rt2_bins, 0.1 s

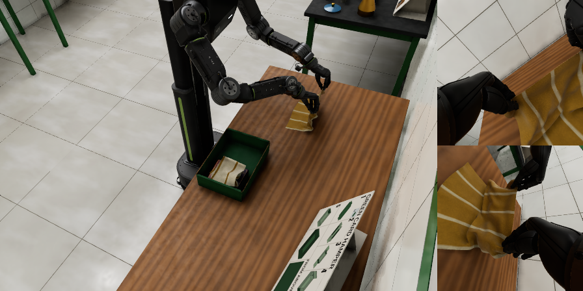R 571 -36 931, 44 -22 -87, 46 89 0, 0, tips 12 38 105, 20 43 106, 4 38 106, -11 38 102, -23 39 92. L 569 142 930, 27 -14 -95, -96 -1 -27, 0, tips 13 -32 105, 19 -43 106, 4 -41 106, -11 -38 102, -23 -40 92. Base. Camera 825 -1242 2075, -35 56 -75, 88 47 -7

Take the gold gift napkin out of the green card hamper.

0 132 128 121 129 130 124 255 128 128 128 128 128 128 128 128 128 128 128 128 128 128 128 132 128 121 127 132 128 255 128 128 128 128 128 128 128 128 128 128 128 128 128 128 128 128 128 128
